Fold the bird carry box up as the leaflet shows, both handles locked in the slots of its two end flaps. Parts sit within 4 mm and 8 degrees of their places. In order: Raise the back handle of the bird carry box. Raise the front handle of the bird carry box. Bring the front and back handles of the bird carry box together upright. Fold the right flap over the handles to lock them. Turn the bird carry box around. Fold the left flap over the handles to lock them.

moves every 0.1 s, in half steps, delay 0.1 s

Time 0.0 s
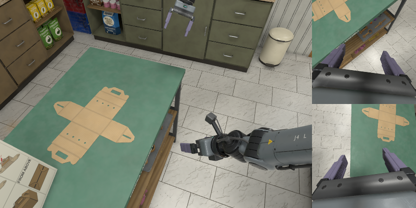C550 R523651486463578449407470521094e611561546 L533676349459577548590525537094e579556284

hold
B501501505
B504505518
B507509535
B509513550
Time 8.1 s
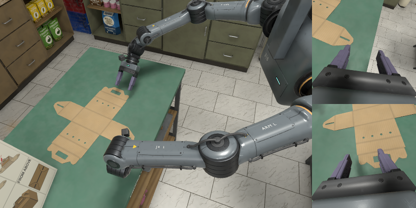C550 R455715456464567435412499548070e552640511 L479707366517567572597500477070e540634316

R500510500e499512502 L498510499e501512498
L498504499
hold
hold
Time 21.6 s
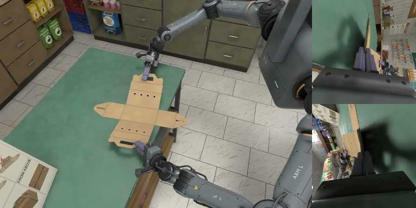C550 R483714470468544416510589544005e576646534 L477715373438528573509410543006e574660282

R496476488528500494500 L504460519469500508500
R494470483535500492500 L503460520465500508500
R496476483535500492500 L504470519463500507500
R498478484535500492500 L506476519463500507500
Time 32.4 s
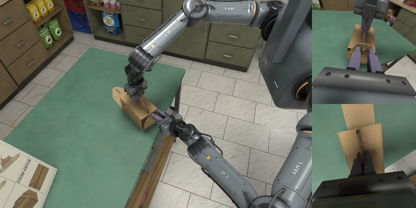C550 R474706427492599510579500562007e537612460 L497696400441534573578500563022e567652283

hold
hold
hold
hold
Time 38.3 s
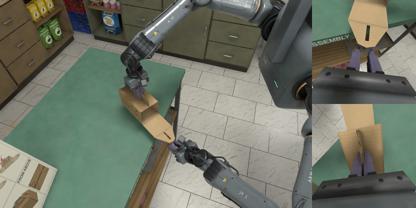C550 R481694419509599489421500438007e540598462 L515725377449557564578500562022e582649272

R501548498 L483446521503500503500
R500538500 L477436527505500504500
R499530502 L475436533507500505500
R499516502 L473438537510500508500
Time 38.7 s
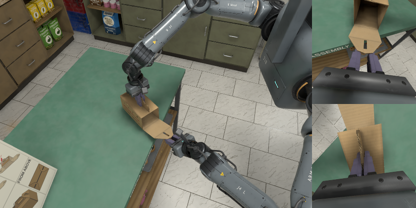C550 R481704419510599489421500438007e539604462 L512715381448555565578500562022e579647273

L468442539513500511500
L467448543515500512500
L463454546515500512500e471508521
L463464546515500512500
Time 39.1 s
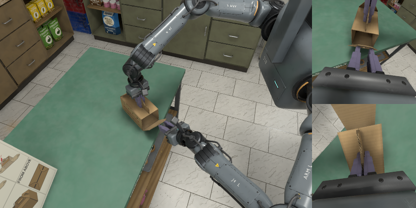C550 R481706419509599489421500438007e539605461 L504701391444543571578500562022e573648277

L463472546513500511500
L470482540509500505500
L475488531
L485492518
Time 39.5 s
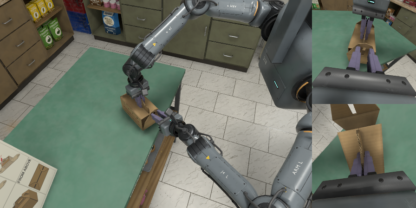C550 R481706419509599489421500438007e539605461 L497696400442535574579500562022e567651283

hold
R503502499 L501502498
hold
hold
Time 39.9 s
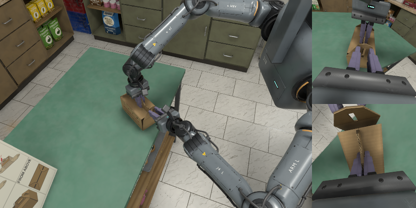C550 R481706419509599489421500438007e539605461 L495695402442534574578500562022e566651283

R502502501498500499500
L495500509
L483496523
L477494532
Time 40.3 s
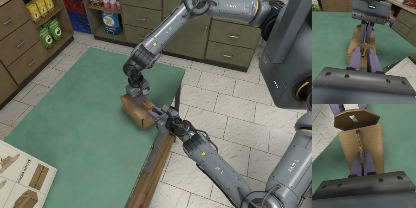C550 R481706419509599489421500438007e539605462 L494695403442535574578500562022e566651284

L479496526
L485498518
L487498517
L487500517
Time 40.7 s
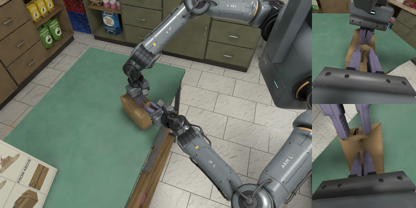C550 R481706419509599489421500438007e539605462 L490695408442535574578500562022e561653289

L489500513
L492502510
L492502510
L494504511
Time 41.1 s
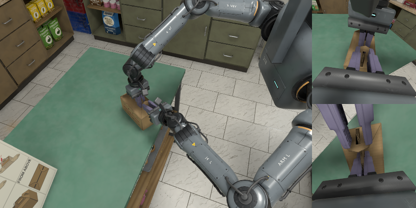C550 R481706419509599489421500438007e539605462 L488695411442535574578500562022e559653292

R501502498 L495502507
L499502504
L499502504
hold
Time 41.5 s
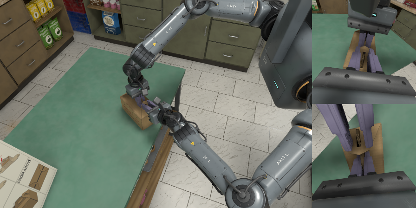C550 R481706420509599489421500438007e539605462 L487695412442535574578500562022e558654293

hold
hold
R501500498498500499527 L507494492
R500498500 L515488482
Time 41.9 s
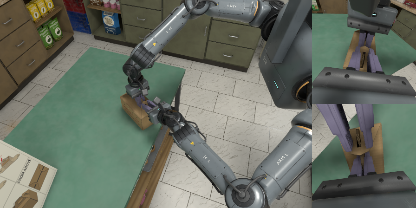C550 R481706420509599489421500438007e539605462 L487695412442535574578500562022e558654293

L521484472
R498494499 L528478466
R498476499 L531476465
R500456500 L529478464
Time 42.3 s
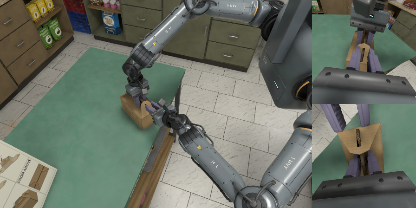C550 R481705420509599489421500438030e539605462 L492691406442534574578500562022e562651287

R499438502 L529478464
R499428502 L529478464e531474465
R500424500 L527478468
R501426498 L524482471
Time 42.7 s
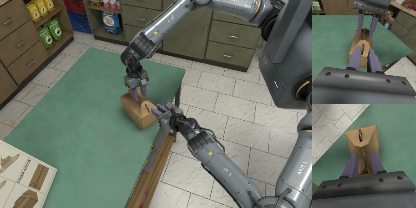C550 R481691420509599489421500439034e541597463 L499686397442535574578500562022e569646279

R501438498 L519484477
R500454500 L515488484
R500476500 L506494489
L501498496
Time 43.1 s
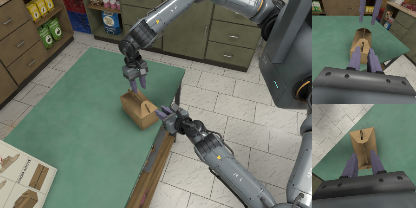C550 R481678420509599489421500438034e544589462 L503683393442535574578500562022e574643274

hold
hold
hold
hold
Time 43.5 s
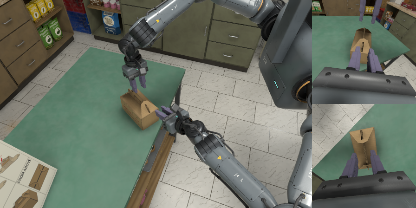C550 R481678420509599489421500438034e544589462 L503683393442535574578500562022e575643274

hold
hold
hold
hold
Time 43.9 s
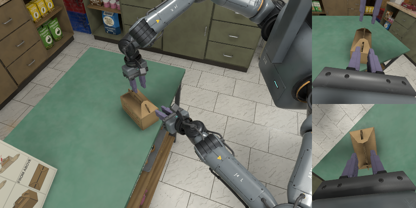C550 R481678420509599489421500438034e544589462 L503683393442535574578500562022e575643274

done
